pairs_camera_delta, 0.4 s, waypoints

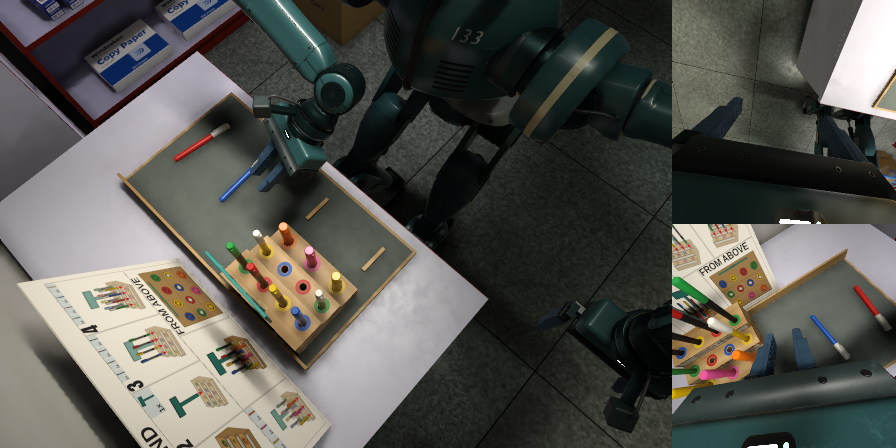R -124 -78 739, -62 54 57, -43 -84 33, 24. L 342 177 606, 2 35 94, -72 -65 25, 110. Base. Camera 824, -2 -35 -94

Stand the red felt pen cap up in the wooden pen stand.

R: position x=-19 y=-34 z=+24 rotation rx=+2.7 ry=+29.8 rz=+32.3 | L: position x=+0 y=+0 z=+0 | base forward=+0 left=+0 turn_left=+0.0
